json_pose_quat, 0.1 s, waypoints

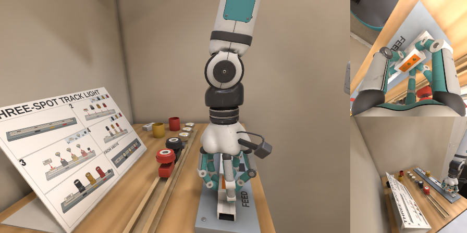R 405 108 52, 0 0 -100, 100 0 0, 27, tips 0 -23 146, 40 -20 145, 13 17 144, -1 20 143, -39 -4 144. Base. Camera 314 497 318, 45 -86 -25, -89 -45 -8
{"arm": {"position": [0.405, 0.108, 0.052], "rotation": [0.002, -0.708, -0.706, -0.001], "gripper": 0.027, "thumb": [0.000, -0.023, 0.146], "index": [0.040, -0.020, 0.145], "middle": [0.013, 0.017, 0.144], "ring": [-0.001, 0.020, 0.143], "little": [-0.039, -0.004, 0.144]}, "base": [0.000, 0.000, 0.000]}

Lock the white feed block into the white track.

{"arm": {"position": [0.405, 0.108, 0.050], "rotation": [0.000, -0.712, -0.702, 0.001], "gripper": 0.024, "thumb": [0.000, 0.015, 0.115], "index": [-0.008, 0.008, 0.110], "middle": [0.003, -0.022, 0.116], "ring": [-0.003, -0.023, 0.113], "little": [0.013, -0.008, 0.109]}}
